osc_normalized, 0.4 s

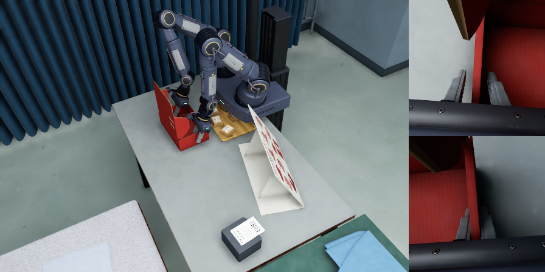R 408 -72 803, 46 2 -89, 4 -100 0, 9. L 384 172 824, 35 1 -94, 2 -100 0, 34. Base. Camera 827 1350 2132, -26 -64 -72, -90 43 -6

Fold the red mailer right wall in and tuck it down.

[0.000, 0.003, 0.000, 0.000, 0.000, 0.000, 1.00, -0.064, 0.186, 0.396, -0.181, 0.221, -0.650, 0.05, 0.000, 0.000, 0.000]
